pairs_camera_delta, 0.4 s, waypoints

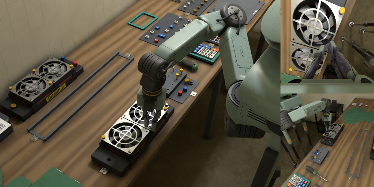R 35 99 1276, -1 73 68, 97 18 -18, 13. Base. Camera 1025, 1 -73 -68

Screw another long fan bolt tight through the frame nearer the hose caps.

position x=-6 y=+1 z=-2 rotation rx=+0.2 ry=-40.3 rz=-37.8 | base forward=-1 left=-1 turn_left=+0.0
